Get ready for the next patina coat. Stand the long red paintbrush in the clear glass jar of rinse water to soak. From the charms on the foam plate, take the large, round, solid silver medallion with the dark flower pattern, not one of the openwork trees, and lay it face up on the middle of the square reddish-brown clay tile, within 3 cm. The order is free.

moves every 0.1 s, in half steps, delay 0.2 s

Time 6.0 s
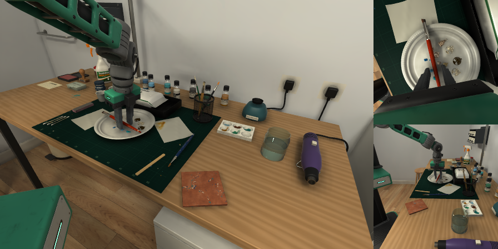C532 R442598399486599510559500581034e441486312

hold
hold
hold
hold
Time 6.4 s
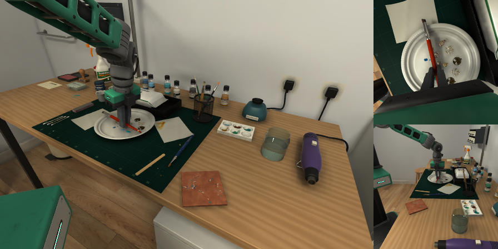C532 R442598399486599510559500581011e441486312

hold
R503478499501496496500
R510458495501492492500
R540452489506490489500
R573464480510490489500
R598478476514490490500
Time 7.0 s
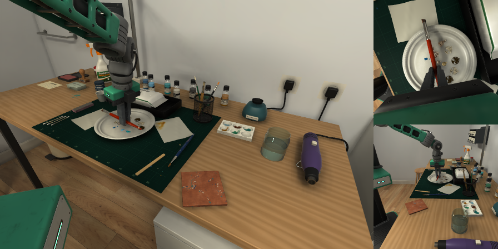C532 R443594399488599510557498582011e441484310

R608488473514492490500
R611492475517492489500
R613484477517492489500
R612476479517492489500
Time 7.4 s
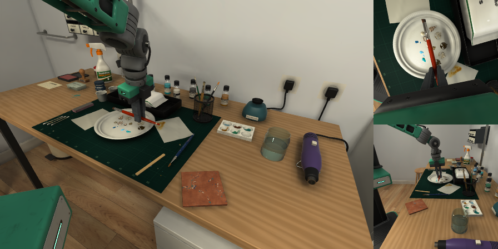C532 R462588395494598519550487585011e445477303

R611472483516492491500
R610466485518492492500
R608464484517490489500
R609464482508484479500
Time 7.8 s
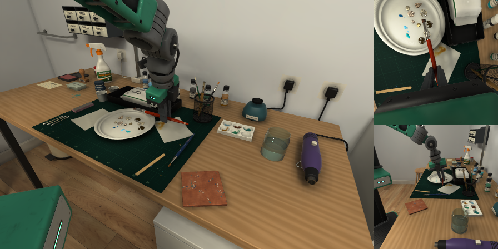C532 R485584391499595531543472586011e452474296

R611462483500480470500
R612460483495476462500
R611460483492474459500
R612458483490474456500
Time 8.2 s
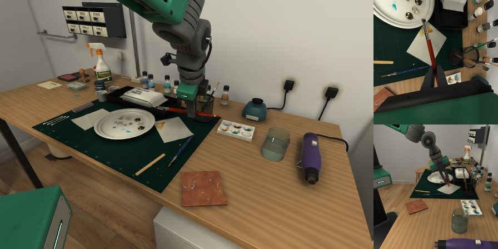C532 R509576387508592538529461588011e458473291

R611458483489476455500
R610456485489476455500
R612454485489474454500
R611454487490474456500
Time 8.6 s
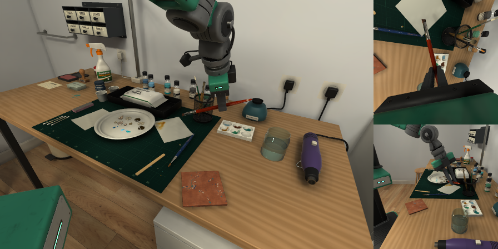C532 R532568384528589536500462593011e460473291

R611452487490474456500
R611450487490472456500
R609452487490472456500
R604452489492474457500
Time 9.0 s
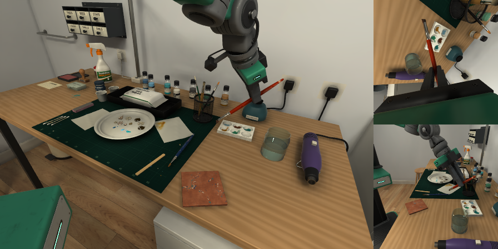C532 R556558381548579537471474592011e464474291

R597454491494476459500
R579462493495480466500
R557474495496486475500
R530484498
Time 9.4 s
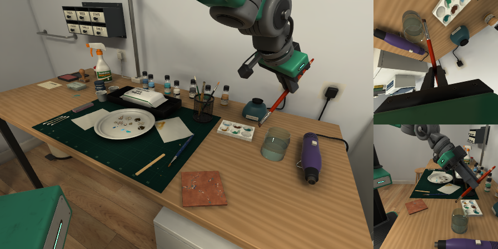C532 R579548379562565544448492585011e470477289

R509496499499498496500
hold
R499500502
R499502502
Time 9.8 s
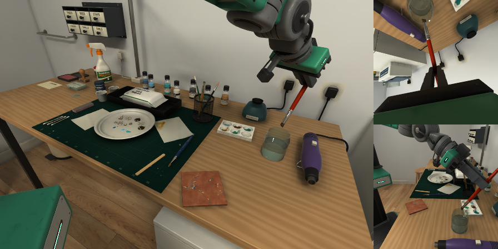C532 R586544378566559547442500582011e472479289

R496516499
R491534495
R488550491
R487558489
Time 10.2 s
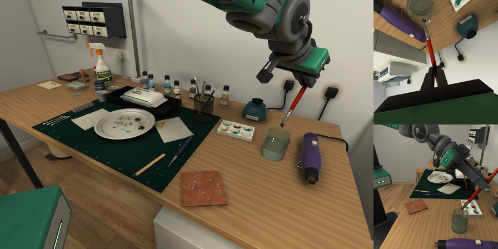C532 R586545378566559547442500582011e472479289

R485564488
R485564488
R486558491
R488552491
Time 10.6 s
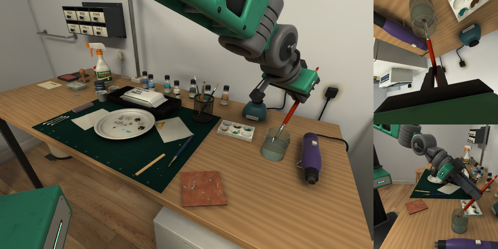C532 R583557376566559547442500582011e472481289

R492540493
R494524494
R497512497
hold
